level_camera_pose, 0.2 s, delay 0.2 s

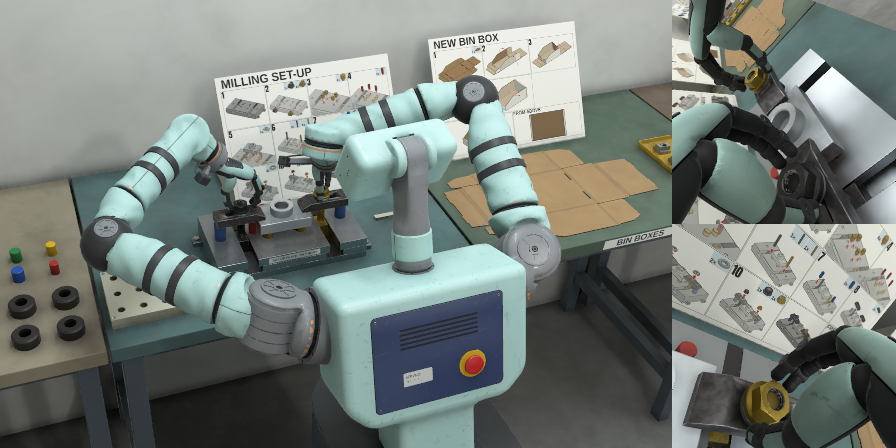R 13 1005 1461, 1 100 1, 13 -1 99, 38, tips 13 14 104, 20 65 105, 5 65 105. L -150 1006 1399, 1 100 0, -90 0 -43, 37, tips 12 -15 105, 20 -64 105, 6 -64 105. Base. Camera 1135, 2 60 80, 100 -4 0
R503751615501600501513499599038t500500500i500500500m500500500 L463751600501600500410500457037t500500500i500500500m500500500 B500500500

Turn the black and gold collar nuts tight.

R503751615500600500441500580038 L463751600501600499410500457036
